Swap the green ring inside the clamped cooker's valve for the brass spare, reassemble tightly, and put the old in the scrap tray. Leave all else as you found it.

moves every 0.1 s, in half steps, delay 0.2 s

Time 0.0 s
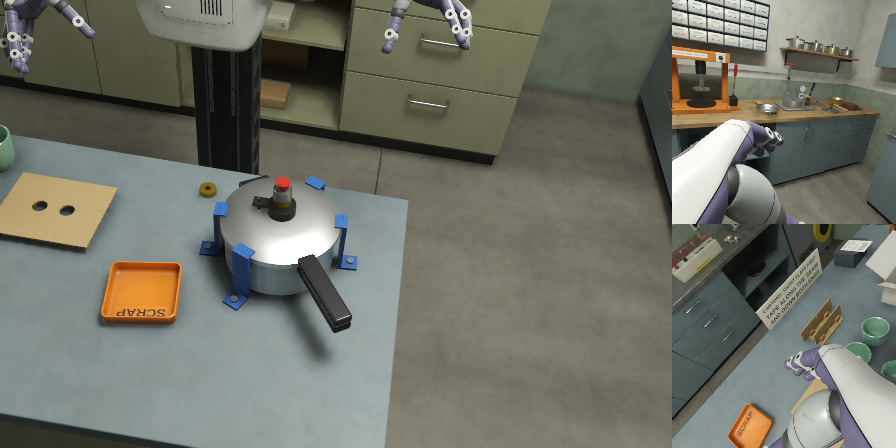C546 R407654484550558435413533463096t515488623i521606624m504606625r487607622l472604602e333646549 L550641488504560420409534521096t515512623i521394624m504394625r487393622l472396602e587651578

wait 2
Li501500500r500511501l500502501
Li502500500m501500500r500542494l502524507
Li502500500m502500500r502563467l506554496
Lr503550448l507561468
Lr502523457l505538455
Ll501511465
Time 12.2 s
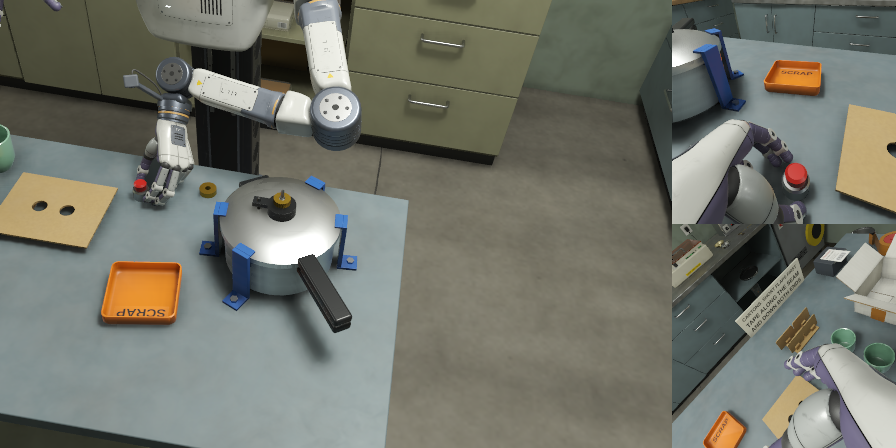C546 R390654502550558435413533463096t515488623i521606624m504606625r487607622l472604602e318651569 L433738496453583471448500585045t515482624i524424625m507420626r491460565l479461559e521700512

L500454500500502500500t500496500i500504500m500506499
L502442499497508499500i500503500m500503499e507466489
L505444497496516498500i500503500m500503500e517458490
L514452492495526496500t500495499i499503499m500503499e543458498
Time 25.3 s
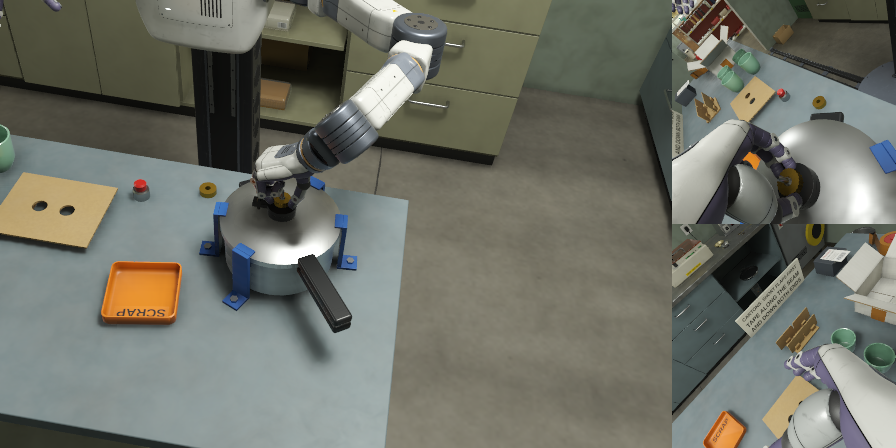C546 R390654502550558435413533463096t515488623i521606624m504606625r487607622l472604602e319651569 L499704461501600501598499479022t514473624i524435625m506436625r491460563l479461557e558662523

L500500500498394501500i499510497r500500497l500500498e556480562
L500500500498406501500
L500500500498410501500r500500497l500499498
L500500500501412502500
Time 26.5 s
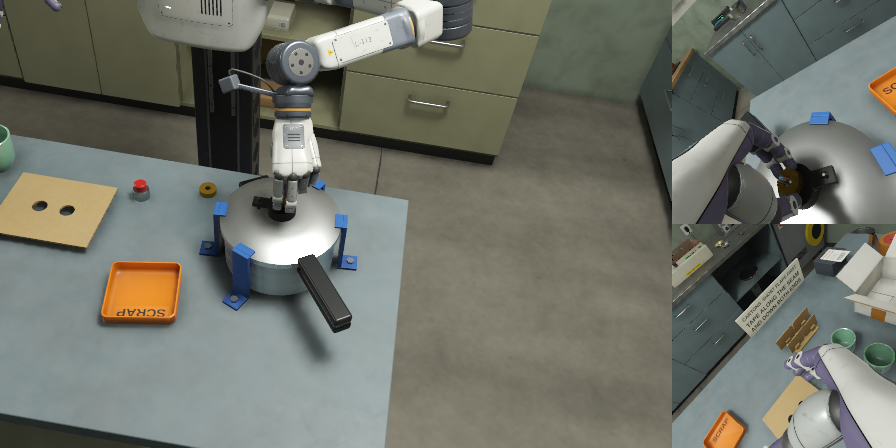C546 R390654502550558435413533463096t515488623i521606624m504606625r487607622l472604602e318651569 L499704461499600500467500594022t514473624i525436625m506436625r490459557l478458551e562648529

L497500499502380499500
L497500499502382499500e404476448
L497502499503382498500e399460460
L497500499503390498500e405460471
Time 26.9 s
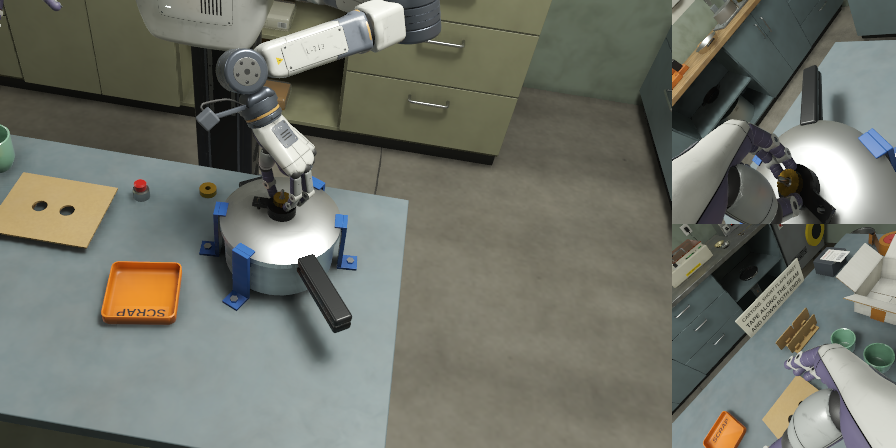C546 R390654502550558435413533463096t515488623i521606624m504606625r487607622l472604602e318651569 L499704461499600499408499539022t514473624i524437625m506437625r490457556l478458551e544644517

L497498499502410499500
L499500498501442502500t503489498i499506499m500504499e462498488
L499500498501492502500t501498500i500502500m500501500
L499500498503542501500t500502500i500499500m500499500
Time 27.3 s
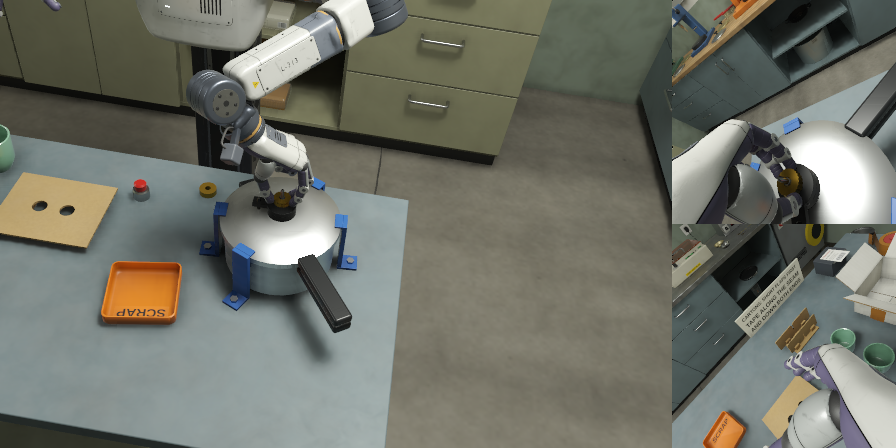C546 R390654502550558435413533463096t515488623i521606624m504606625r487607622l472604602e318651569 L499704461500600499403500477022t514473624i524436625m506436625r490457556l478458551e530639513

L499500498503584501500t500503500i500497500m500497500
L499500498501606502500t500505500i500493500m500493500r500500501l500500501
L498500501500614500500t501505500i500492500m501492500r500500503l500500503e578488544
L499500503500616500500t501502500i499495500m501495500r500501503l500501503
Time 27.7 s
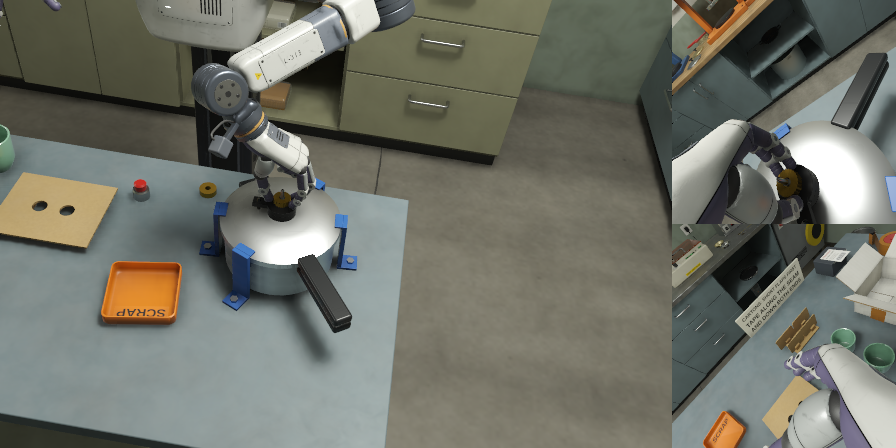C546 R390654501550558435413533463096t515488623i521606624m504606625r487607622l472604602e318651569 L499704461500600500404500527029t514477624i524433626m505432626r490457556l478458551e538637517

L499500503500618500500r500502506l501502505e592510557
L501500502500614500500r500501504l500501503
L502500499501614502500r500500504l500500503e586530562
L502500499499614503500r500500502l500500502
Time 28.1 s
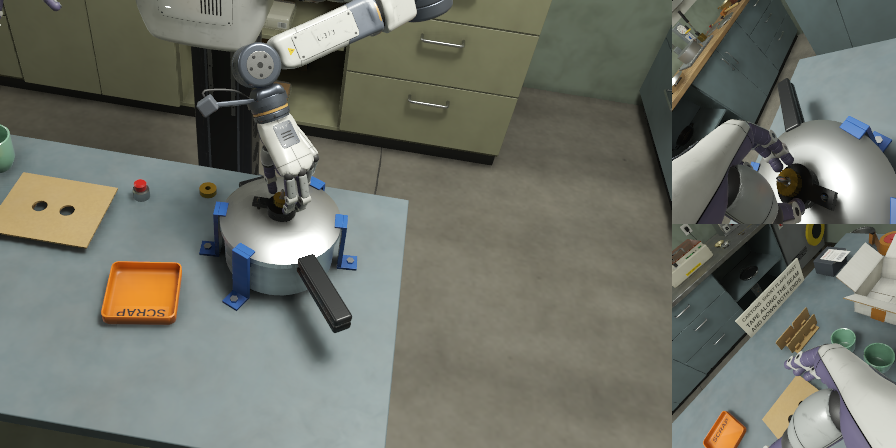C546 R390654502550558435413533463096t515488623i521606624m504606625r487607622l472604602e318651569 L499704461501600500455500589037t515479624i523427626m506427626r490459562l479460556e556638528

L502500499499604503500r500500502
L502502499498594501500r500500502e542532535
L501500497499586503500r500500502l500500501
L501500497501582502500r500501501
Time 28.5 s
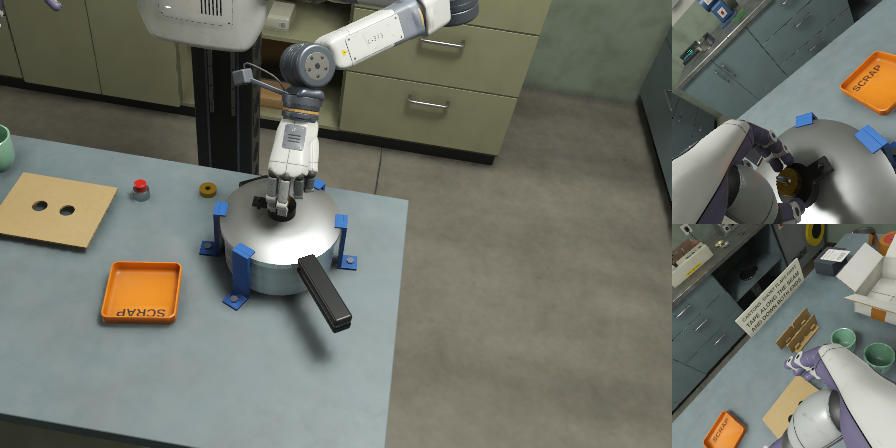C546 R390654502550558435413533463096t515488623i521606624m504606625r487607622l472604602e318651569 L499704461501600500528500596037t515479624i523427626m506427626r490459565l478460558e569646538

L502500499500580500500r500501501
L501500497500584500500l501501501e499552482
L502500499500590500500e491570470
L502502499501596502500e477568458
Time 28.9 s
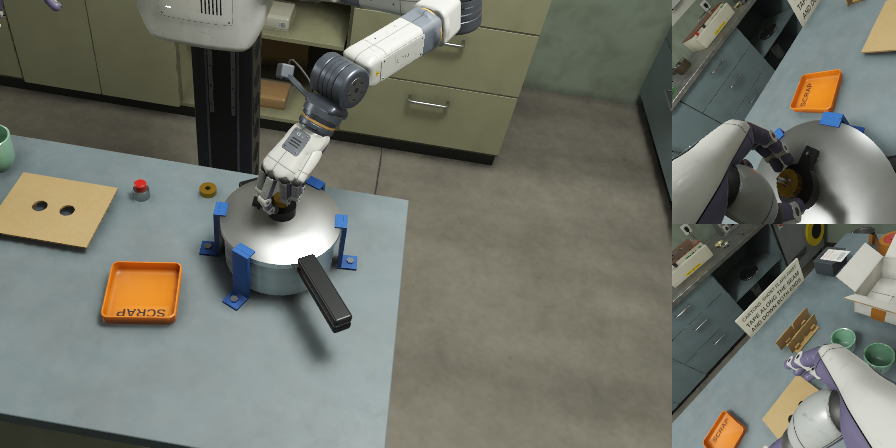C546 R390654502550558435413533463096t515488623i521606624m504606625r487607622l472604602e318651569 L499704461501600500577499564037t515479624i523428626m506427626r490460566l478460559e571652537

L502502499500604500500
L497500499500614500500
L497498499498618501500
L497500499500610500500t500496500i500506500m500506500e412496431
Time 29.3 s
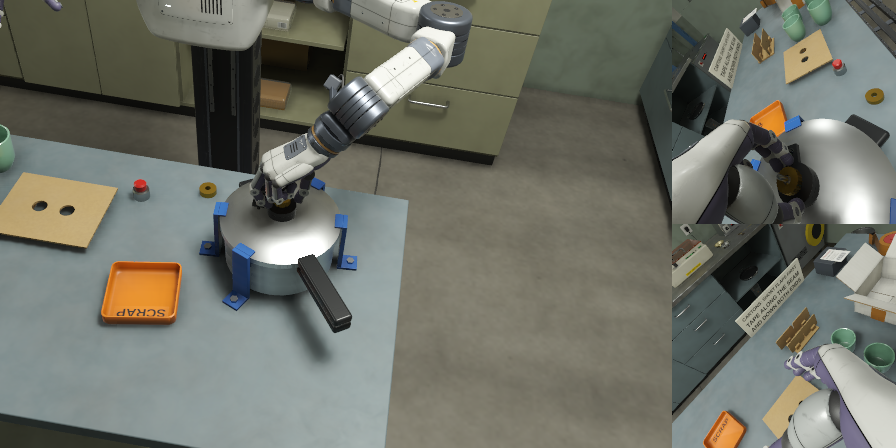C546 R390654502550558435413533463096t515488623i521606624m504606625r487607622l472604602e318650569 L499704461500600500600500496037t515479624i523428626m506427626r490460566l479461560e562663526

L500500500500588500500
L500498500499564498500t500496500i500506500m500506500
L500498500499534498500t500496501i500506500m500506500
Lt500496500i500506500m500506500
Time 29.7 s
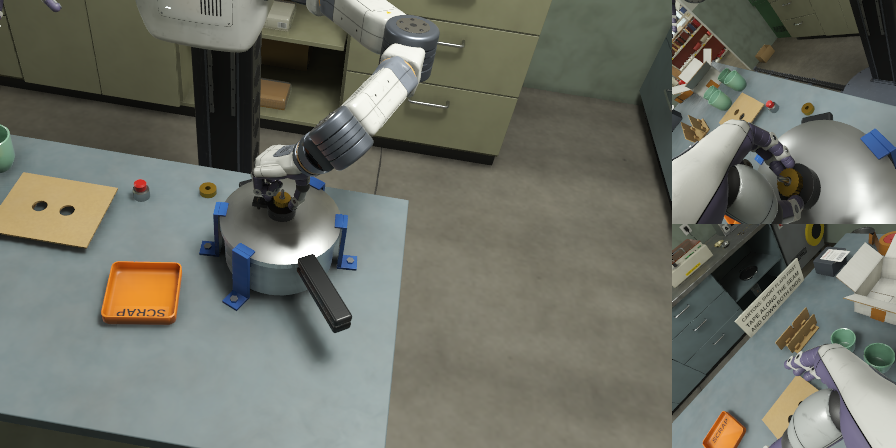C546 R390654501550558435413533463096t515488623i521606624m504606625r487607622l472604602e318651569 L499704461499600500577501437027t515475624i523433626m506433626r490460566l479461560e548663515

Lt500501500i500501500m500506500
Lt500494498i500504498m500503498r500500499l500500499
Lt501487497i499507498m500505497r500500497l500500498
L502500499500484500500t502481495i499510497m499507496l501500497
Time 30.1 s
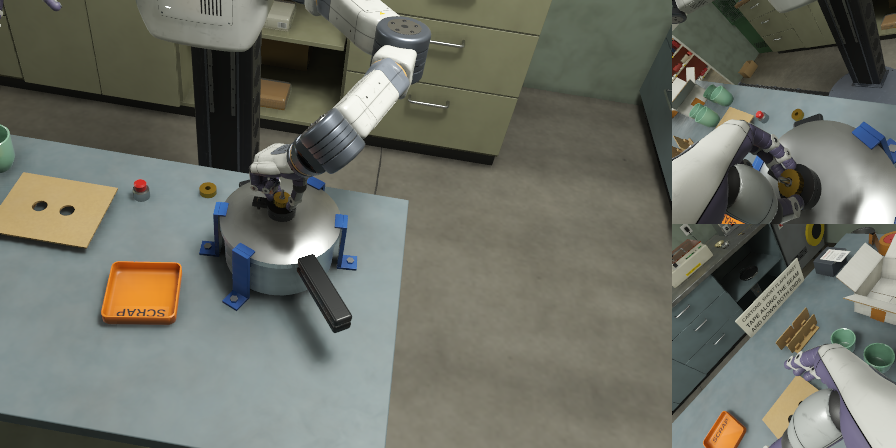C546 R390654502550558435413533463096t515488623i521606624m504606625r487607622l472604602e318651569 L499704461499600500574501433025t515475625i524435626m507437626r490460566l479461560e546662514

L502500499500460500500r500500497
L502500499500428500500t502482495i498511497m499509496r500500497l501500497e562496542
L502500499500402500500
L502498499500386500500r500500497l500500498
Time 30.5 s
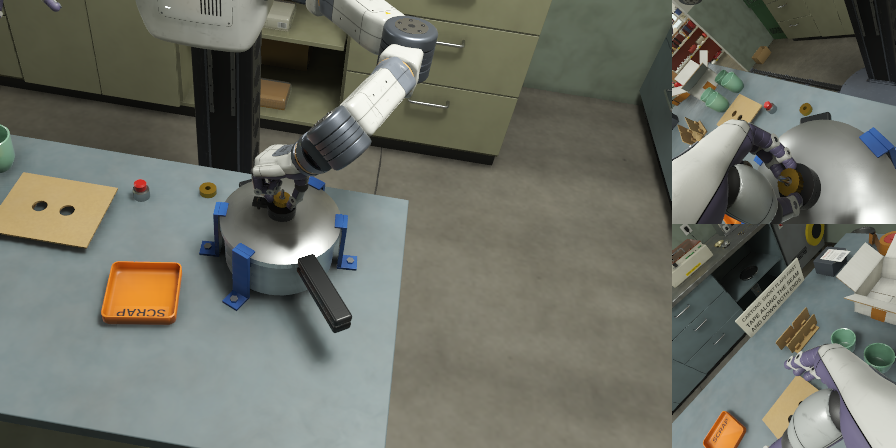C546 R390654502550558435413533463096t515488623i521606624m504606625r487607622l472604602e318651569 L499704461500600500589500455022t515473624i524436626m506437625r491460562l480461556e553662519

L502500499500382500500m500508497r500500497l500500498
L502500499498390501500e560482564
L503498501498398501500r499499497l500499498
L501500502498406501500
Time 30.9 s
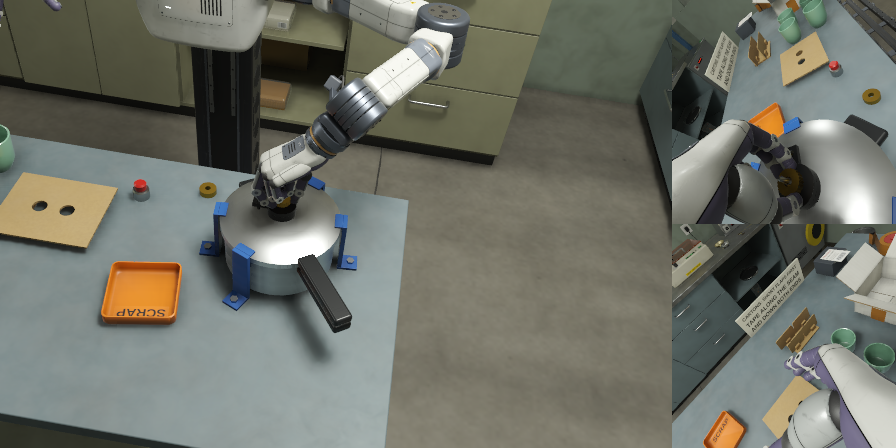C546 R390654502550558435413533463096t515488623i521606624m504606625r487607622l472604602e318651569 L499704461501600501594499533022t515473624i524436626m506437625r491460559l479461554e568661532

L500500500500408500500
L500500500500410500500r500499499l500499499
L500500500500408500500
L500500500499406498500
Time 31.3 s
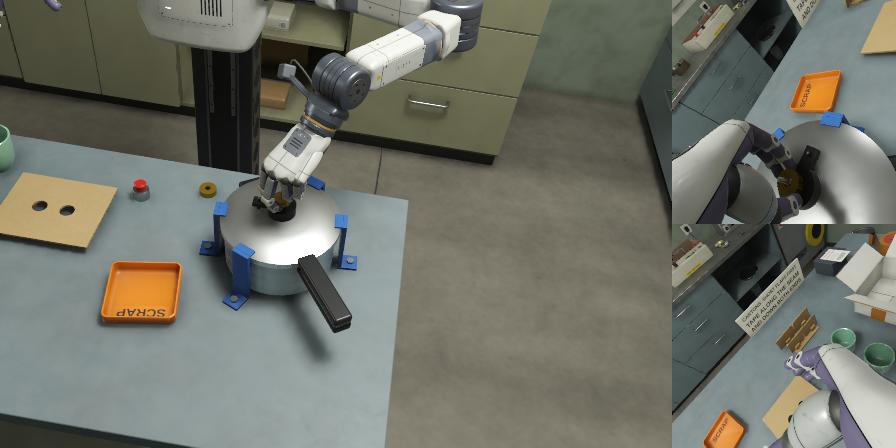C546 R390654502550558435413533463096t515488623i521606624m504606625r487607622l472604602e318651569 L499704461500600501554500584022t514473624i524436626m506436625r490459557l479460552e572657538

L500500500499400498500r500498499l500499499
L500500500502394499500
L500500500502384499500
L500500500501382497500e417476428
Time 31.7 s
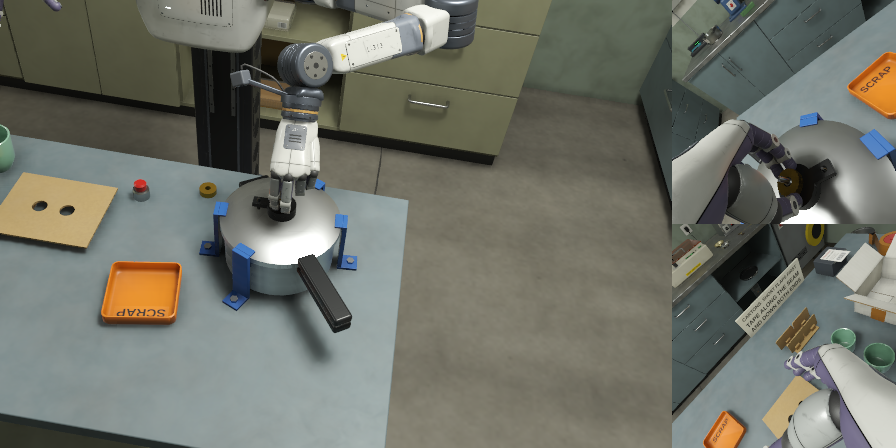C546 R390654502550558435413533463096t515488623i521606624m504606625r487607622l472604602e318651569 L499704461499600500487500599022t514473624i524436626m506436625r490457556l478458551e566654532

L500500500501382497500
L498500501502382499500e406476437
L498500501502382499500e399456449
L498500501503382498500e396436462
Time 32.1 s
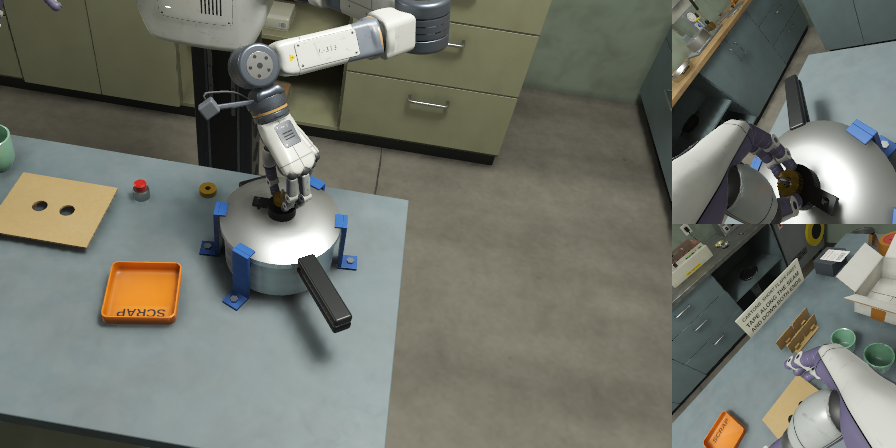C546 R390654502550558435413533463096t515488623i521606624m504606625r487607622l472604602e318651569 L499704461499600499418499557022t514473624i524436626m506437625r490457556l478458551e550650519

L498500501503388498500e400438474
L497500499502410499500t504482495e420456483
L499498498502444499500t503488497i499507498m500505498
L499500498502494499500t501497500i500502500m500502500e487488501
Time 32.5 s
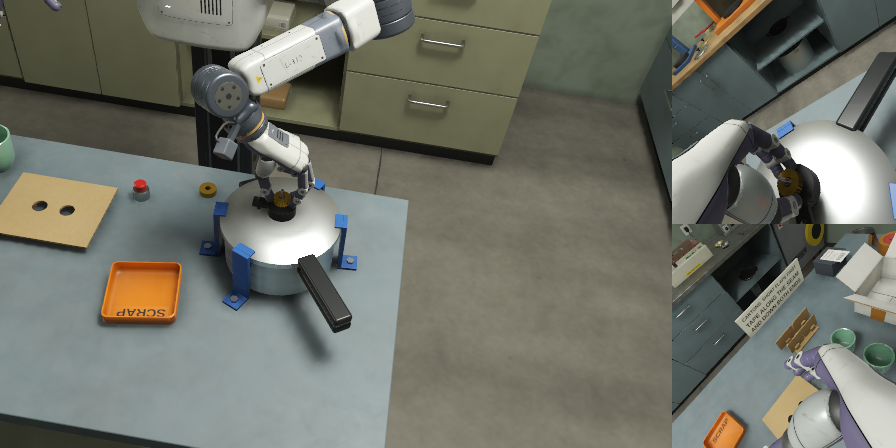C546 R390654502550558435413533463096t515488623i521606624m504606625r487607622l472604602e318651569 L499704461500600500401500485022t514473624i524436626m506436625r490457556l478458551e531638513

L500500500500542500500t500502500i500498500m500499500e517484513
L500500500500582500500t500504500i500496500m500497500
L500500500501608502500t500506499i500492499m500492499r500500501l500500501e566482535
L500500500501616502500t500506500m500491500r500502504l500502504
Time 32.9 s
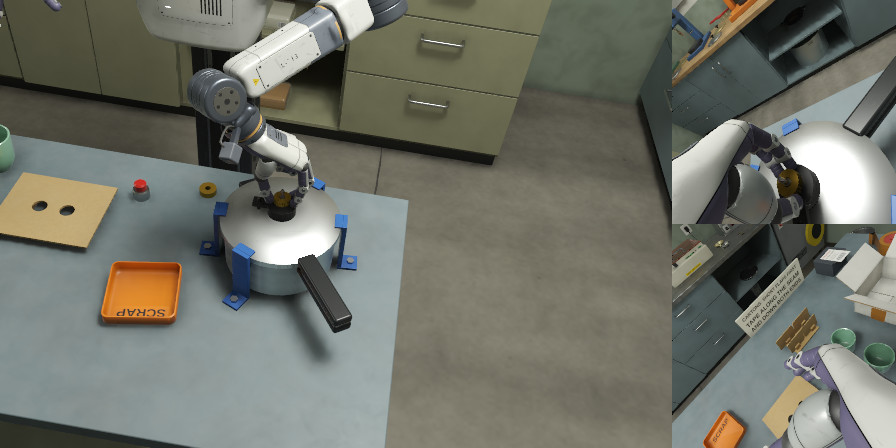C546 R390654502550558435413533463096t515488623i521606624m504606625r487607622l472604602e318651569 L499704461500600500400500506027t514476624i524434626m506434626r490457556l478458551e534636515

L501498502500618500500t501502500m500494500r500501503l500501503
L500500500500616500500m500499500r500502506l501502505e591512555
L500500500500616500500t501498500l501500503
L500500500498616501500r500500504l500500503e589532563
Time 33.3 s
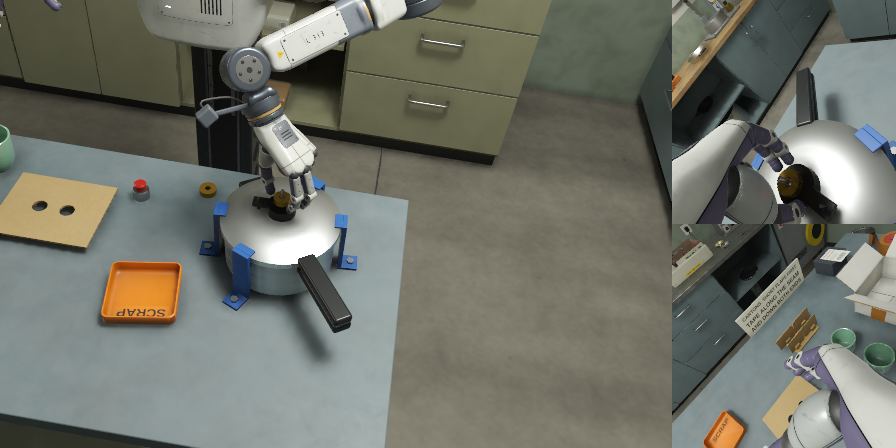C546 R390654502550558435413533463096t515488623i521606624m504606625r487607622l472604602e318651569 L499704461500600501437500578038t515480624i524427625m506427625r490459560l478460555e551635525

L501500502498612501500r500500502l500500502
L502500499498602501500r500500502
L502500499501592502500r500500502l500500501
L501500497501586502500i499501500r500500502l500500501e528526523
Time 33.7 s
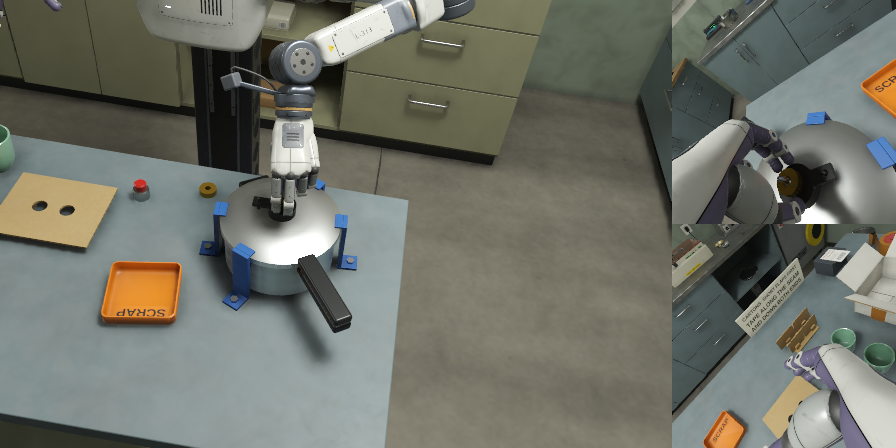C546 R390654502550558435413533463096t515488623i521606624m504606625r487607622l472604602e318651569 L499704461501600500512500599036t515479624i524427625m506427625r490460564l478460558e567643536

L501500497499582503500e518532510
L502500499498582501500e511552496
L502500499500586500500l501501501e503568482
L502502499500590500500e488566468
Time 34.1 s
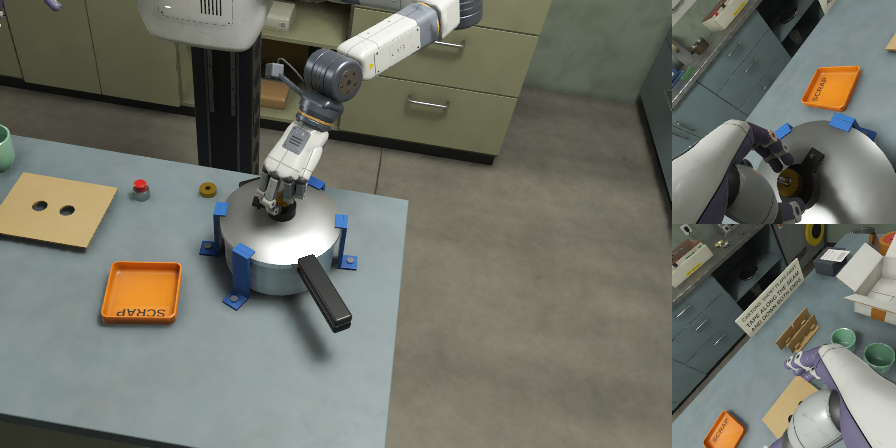C546 R390654502550558435413533463096t515488623i521606624m504606625r487607622l472604602e318651569 L499703461500600500566500575036t515479624i523428625m506427625r490460566l478460559e571650538

L500502500500596500500e474560457
L500500500500606500500
L499500498500612500500
L497500499498616501500
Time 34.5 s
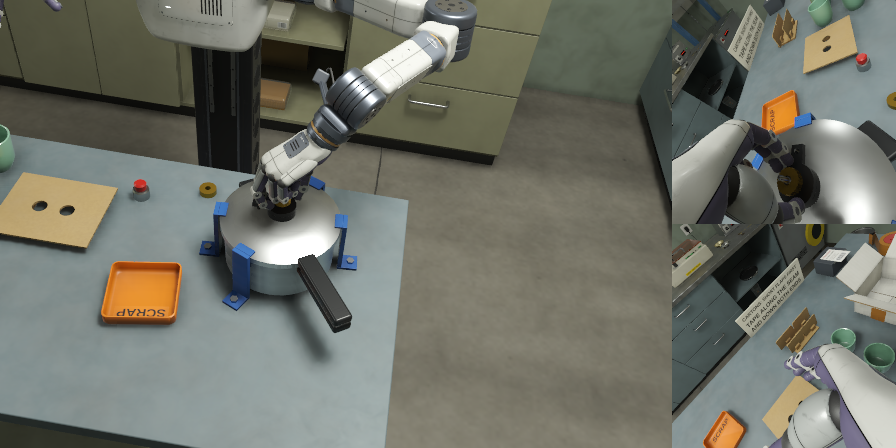C546 R390654502550558435413533463096t515488623i521606624m504606625r487607622l472604602e318650569 L499704461500600500599499516036t515479624i523428625m506427625r490460566l479461560e566662530

L497500499500610500500t500496500i500504500m500505500e412496431
L499500498500590500500
L499496498499564498500t500496500i500504500m500505500
L500496500499534498500t500496500i500504500m500505500
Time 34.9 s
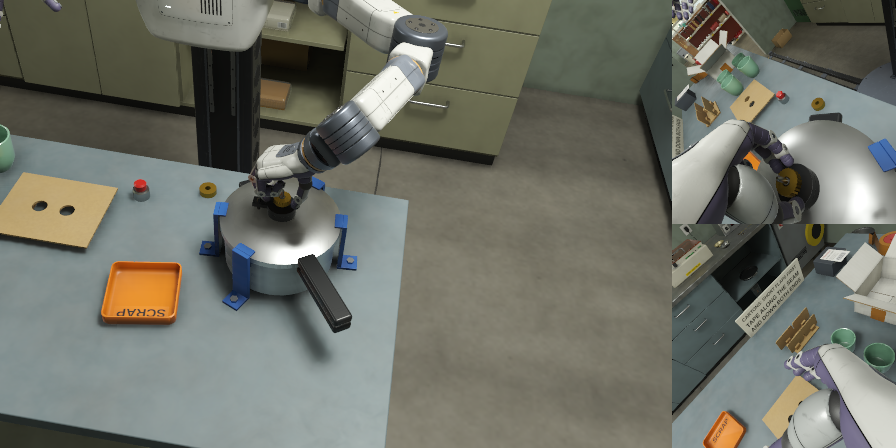C546 R390654501550558435413533463096t515488623i521606624m504606625r487607622l472604602e318651569 L499704461499600500583501445030t515476624i523431625m506431625r490460566l479461560e550663517

Lt500501500i500504500m500505500
Li500504500m500505500
L500500500501492497500t500496499i500501500m500502499
L502502499499472498500t501488498i500504499m500504498r500500497l500499498
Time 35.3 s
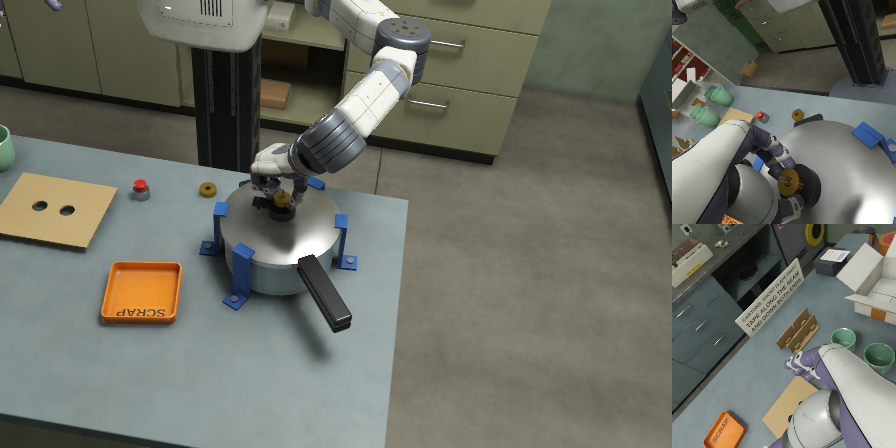C546 R390654502550558435413533463096t515488623i521606624m504606625r487607622l472604602e318651569 L499703461499600500574501433026t515476624i523434625m506435626r490460566l479461560e546663514

L503502498500446500500t501482496i499506498m500507497l501500497
L503500501500414500500t502483496i499507498m500507497r500500497l501500497e575500551
L501500502500394500500t502483496i499509498m500509497r500500497l501500497
L501500502500386500500e583488576
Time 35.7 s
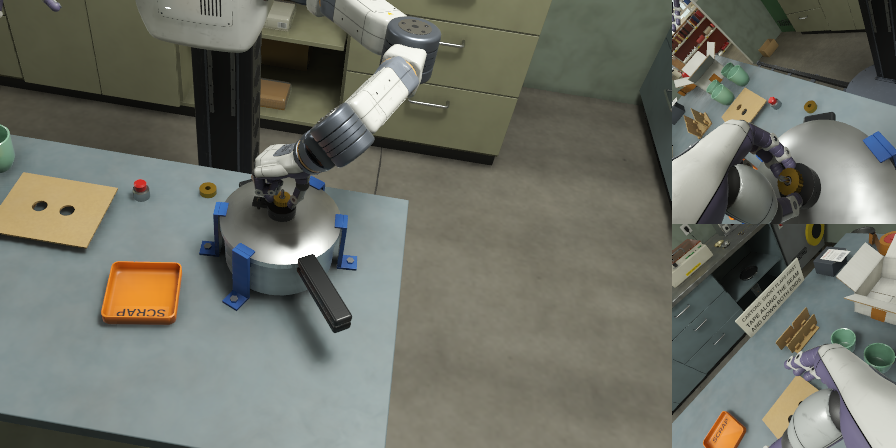C546 R390654501550558435413533463096t515488623i521606624m504606625r487607622l472604602e318651569 L499704461500600500593500464022t514473624i524435625m506436625r491460563l479461557e555663520

L501500502498386501500r500500497l500500498
L500500500498394501500t504484495r499500497l500500498
L500500500498400501500
L500500500498406501500i498508497r500499497l500499498
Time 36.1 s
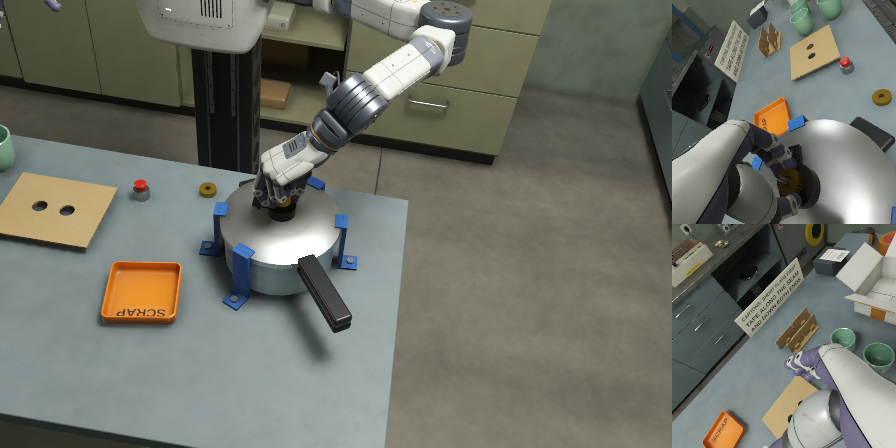C546 R390654502550558435413533463096t515488623i521606624m504606625r487607622l472604602e319651569 L499703461501600500591499540022t513473624i524436625m506436625r490460560l479461554e569661534

L500500500500410500500
L500500500500410500500
L498500501500406500500t504484496r499499499l500499499
L498500501500402500500
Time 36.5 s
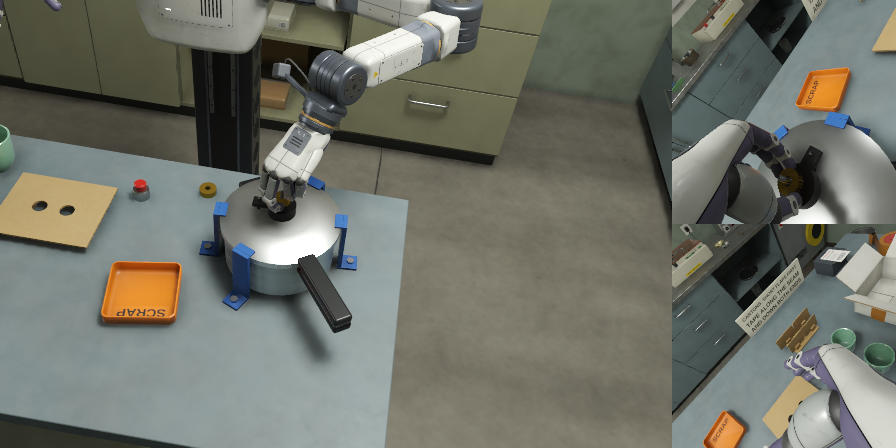C546 R390654502550558435413533463096t515488623i521606624m504606625r487607622l472604602e319651569 L499703461500600500548500588022t514473624i524435625m506436625r490459557l479460552e572658538

L498500501500396500500
L500500500500388500500r500499499l500499499
L497500499502384499500e426472430
L497500499502382499500
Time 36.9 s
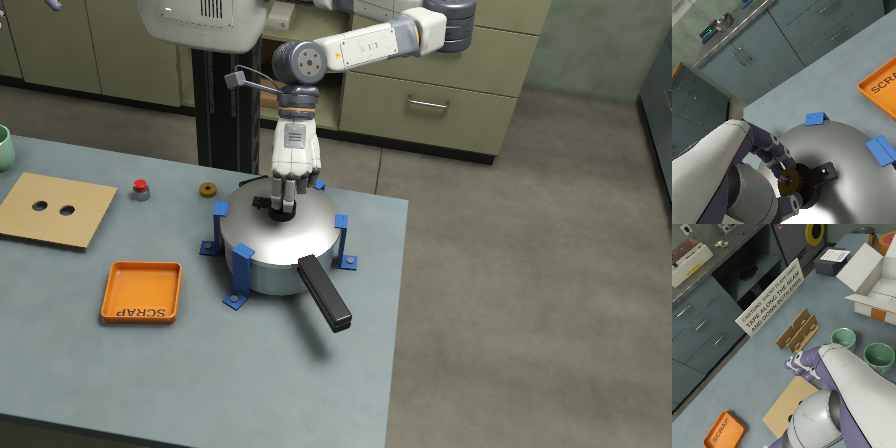C546 R390654502550558435413533463096t515488623i521606624m504606625r487607622l472604602e319651569 L499703461499600500476500597022t515473624i524435625m506436625r490458557l478459551e565655530

L497500499502380499500e408478432
L497502499503382498500e404460445
L497502499503384498500e398434459
L499500498502382496500t505483495r500499500e396428471
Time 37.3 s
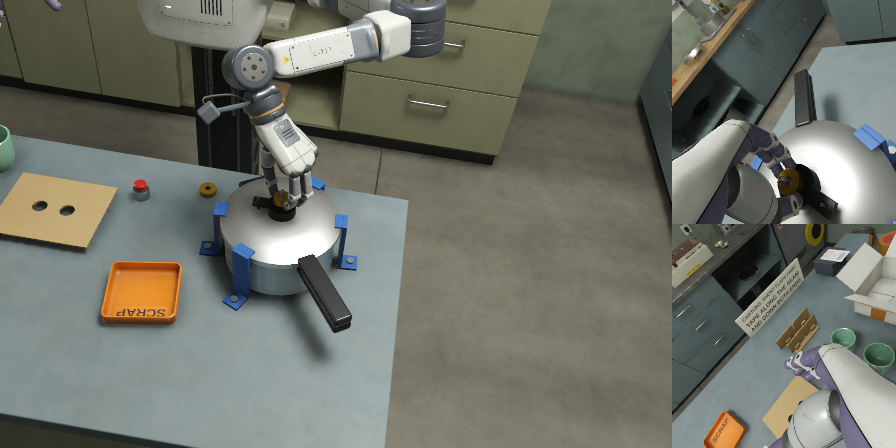C546 R390654502550558435413533463096t515488623i521606624m504606625r487607622l472604602e318651569 L499703461499600500412499548022t514473624i524436625m506436625r490458556l478458551e548649517

L499500498501398497500e410446479
L499500498502422499500
L499500498501452502500
L501500497501478502500
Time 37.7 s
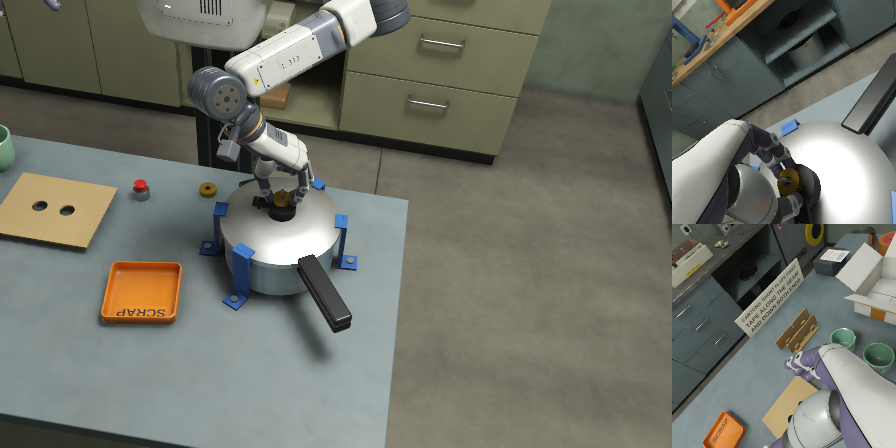C546 R390654502550558435413533463096t515488623i521606624m504606625r487607622l472604602e318651569 L499703461500600499402500480022t515473624i524435625m506436625r490457556l478458551e531639513

hold
hold
L501500497502524499500t503489498i499505499m500505498e504488507
L501500497502550499500t501497500i500501500m500501500
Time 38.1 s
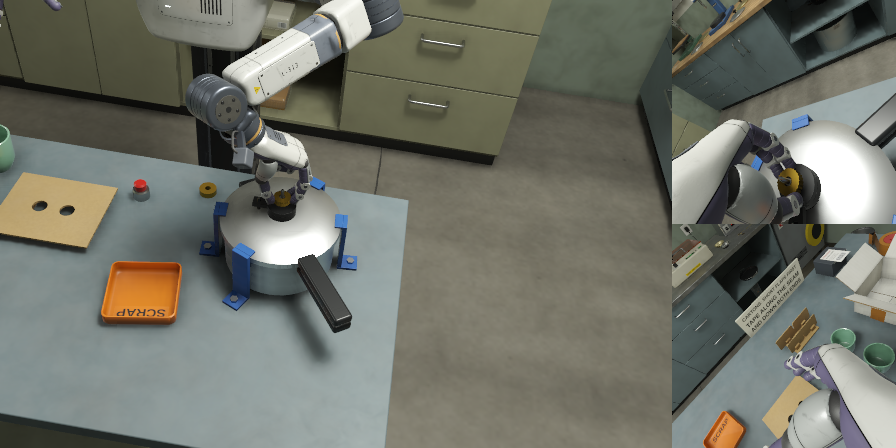C546 R390654502550558435413533463096t515488623i521606624m504606625r487607622l472604602e318651569 L499703461500600499404500471022t515473624i524436625m506436625r490457556l478458551e530640512

L501500497500582500500t500502500i500499500m500499500
L501500497501604502500t500503500i500497500m500496500e563480535
L501500497501616502500t500506500i500494500m500492500r500501501l500500501
L500500500500618500500i500494500m500493500r500502503l500502504e585496549
